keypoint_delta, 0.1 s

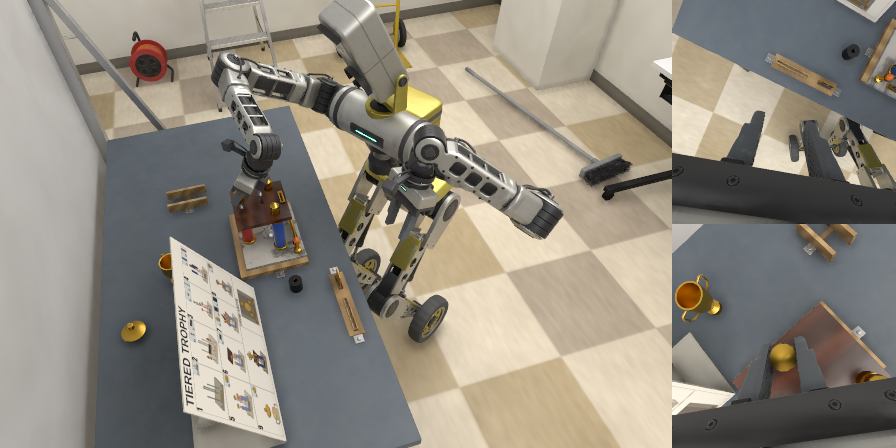R -293 915 964, -49 86 12, 24 0 97, 24. L 104 812 748, -26 95 -15, -48 0 88, 42. Base. Camera 1106, -3 73 68, 100 4 0

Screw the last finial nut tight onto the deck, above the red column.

R501508499506500523495500477 L500500500 B500500500
